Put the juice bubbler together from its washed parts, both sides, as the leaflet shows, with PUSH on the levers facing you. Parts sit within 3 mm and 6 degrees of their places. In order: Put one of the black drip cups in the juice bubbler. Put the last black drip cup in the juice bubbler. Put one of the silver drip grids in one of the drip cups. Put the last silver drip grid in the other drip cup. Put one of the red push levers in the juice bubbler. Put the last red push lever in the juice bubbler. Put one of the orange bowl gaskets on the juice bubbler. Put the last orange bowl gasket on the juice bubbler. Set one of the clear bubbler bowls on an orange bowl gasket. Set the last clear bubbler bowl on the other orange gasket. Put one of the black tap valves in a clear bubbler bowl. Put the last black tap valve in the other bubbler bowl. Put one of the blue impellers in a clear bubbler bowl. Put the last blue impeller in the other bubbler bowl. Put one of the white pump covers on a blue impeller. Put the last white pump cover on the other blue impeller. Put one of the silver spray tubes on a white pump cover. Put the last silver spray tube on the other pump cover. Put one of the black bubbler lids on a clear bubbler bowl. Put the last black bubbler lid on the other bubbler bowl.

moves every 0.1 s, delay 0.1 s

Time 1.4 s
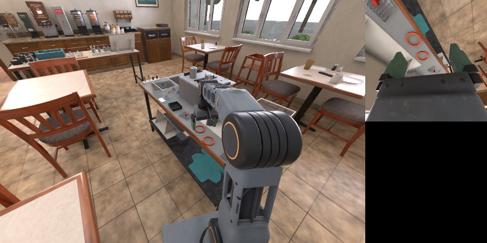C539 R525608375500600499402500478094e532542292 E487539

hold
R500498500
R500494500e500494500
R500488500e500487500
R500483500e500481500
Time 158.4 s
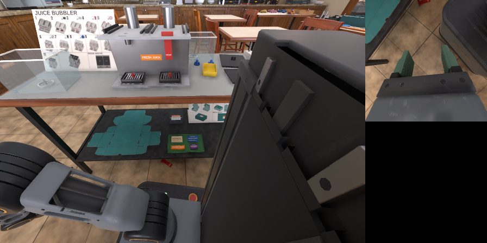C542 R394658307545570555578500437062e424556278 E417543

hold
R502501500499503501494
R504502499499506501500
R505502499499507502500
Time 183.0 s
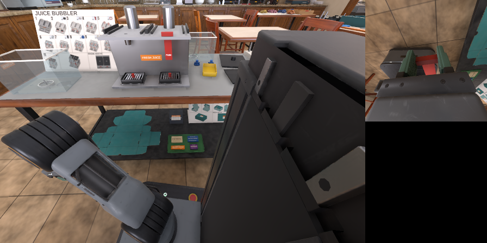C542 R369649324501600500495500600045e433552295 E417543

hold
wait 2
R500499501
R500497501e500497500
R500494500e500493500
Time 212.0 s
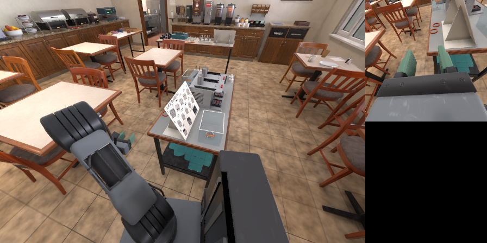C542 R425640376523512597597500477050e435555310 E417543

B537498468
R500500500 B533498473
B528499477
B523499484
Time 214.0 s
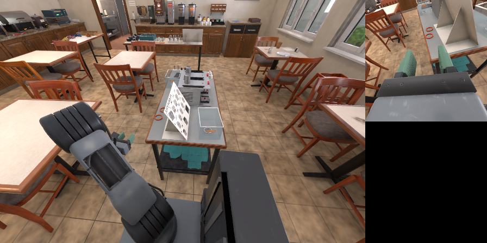C542 R424640376523512597597500477050e435555309 E417543

R501500500 B540499462
B545499457
B549499453
B553498447
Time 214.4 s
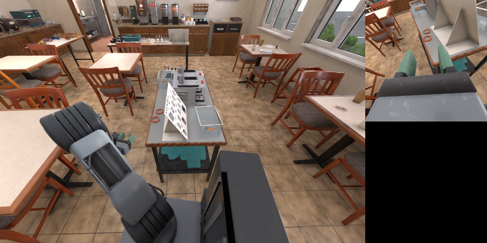C542 R425640376523512597597500477050e436555308 E417543

R500500501 B557498442
B560497439
B563497436
B566496433
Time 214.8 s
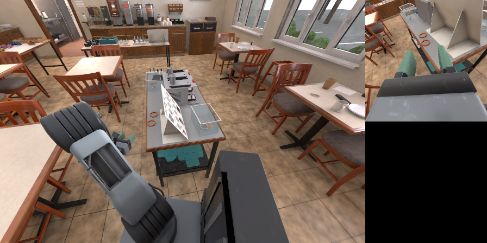C542 R425640376523512597597500477050e436555309 E417543

B568496431
B569496429
B571495427
B573495425
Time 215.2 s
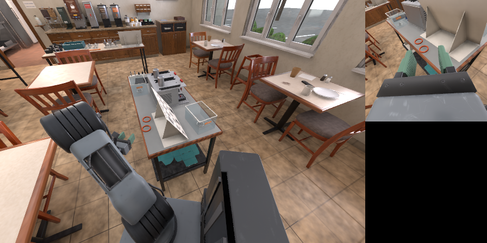C542 R425640376523512597597500477050e434555311 E417543

B574495425
B574495426
B574494424
B574494425
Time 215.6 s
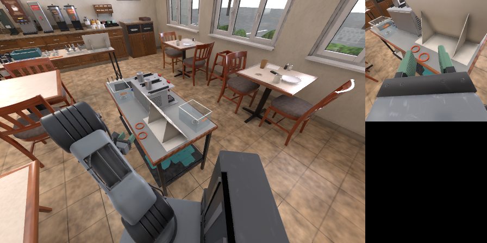C542 R424640376523512597597500477050e433555311 E417543

B573494427
B572495429
B570495431
B568495432
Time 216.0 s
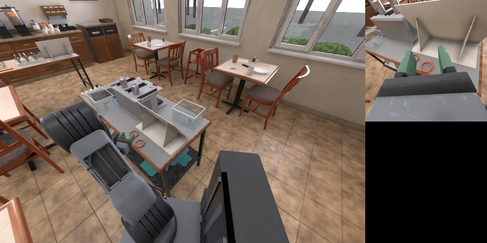C542 R425640376523512597597500477050e437555309 E417543

B567495433
B564495437
B561496441
B558496445
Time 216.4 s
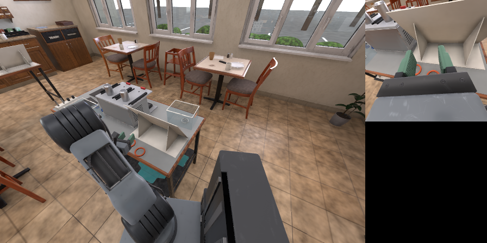C542 R425640376523512597597500477050e437555308 E417543

B554497449
B550497452
B546498457
B542498461
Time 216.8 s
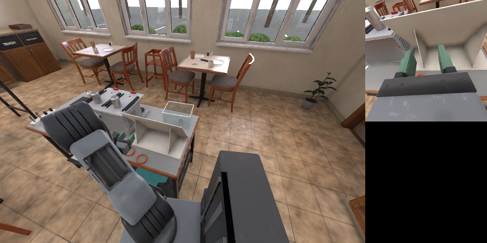C542 R425640376523512597597500477050e435555310 E417543

B537498466
B532499471
B528499478
B523499482
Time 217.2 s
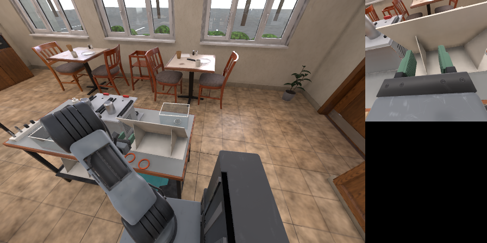C542 R425640376523512597597500477050e435555309 E417543

R499500499 B517500486
B512500492
B507500495
B505500497
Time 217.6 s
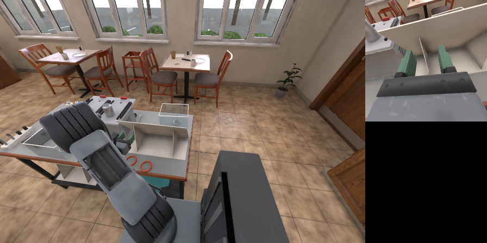C542 R424640376523512597597500477050e436555308 E417543

B512500498
B527500498
B542500500
B550500504
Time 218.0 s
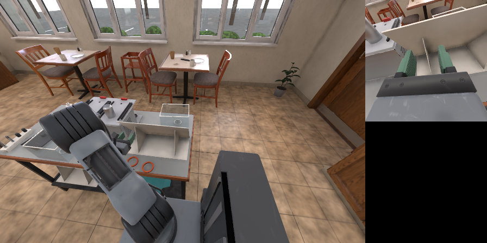C542 R424640376523512597597500477050e436555308 E417543

B551500504
B546501504
B535501504
B519501502
